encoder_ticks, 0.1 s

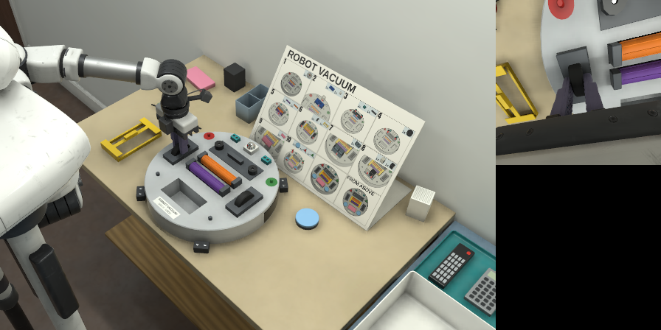R joints -68 101 92 124 83 82 -47, 637 44 882, 0 0 -100, -15 -99 0, 17. Torso joints 604. Base. Camera -98 -742 1906, 55 42 -72, 61 -79 0
1269,3192,3096,3461,2988,2985,1519,17,604,0,0,2048

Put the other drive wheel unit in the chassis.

1273,3194,3098,3459,2988,2988,1517,27,604,0,0,2048
